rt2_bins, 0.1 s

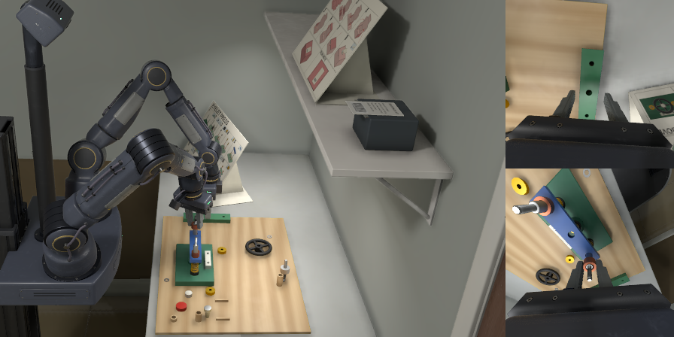R 408 31 134, 11 18 -98, -86 50 0, 23. L 456 246 48, 0 0 -100, 3 100 0, 55. Base. Camera 354 -1588 1190, 12 88 -47, 99 -9 8

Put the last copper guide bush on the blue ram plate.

0 128 128 124 128 128 128 211 128 128 128 128 128 128 128 128 128 128
